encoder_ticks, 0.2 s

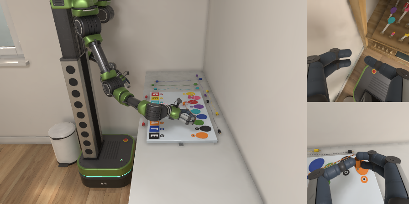R joints 46 26 67 73 -83 13, 674 -561 975, 95 -9 -30, -7 -99 9, 4, tips 0 -13 128, 12 5 131, -12 12 131. L joints -8 -57 122 20 -26 91, 214 253 783, 46 43 -78, 40 -88 -25, 25, tips 0 22 129, 12 -20 130, -12 -21 130. Torso joints 648. Base. Camera 498 -1528 1629, -4 87 -50, 100 3 -3
2570,2342,2812,2877,1099,2191,4,0,-13,128,12,5,131,-12,12,131,1954,1404,3435,2271,1747,3083,25,0,22,129,12,-20,130,-12,-21,130,648,0,0,2048

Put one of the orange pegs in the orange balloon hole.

2573,2372,2688,2875,1156,2134,0,0,-11,127,12,3,129,-12,9,129,1957,1404,3435,2274,1745,3078,25,0,22,130,12,-20,131,-12,-21,130,648,0,0,2048
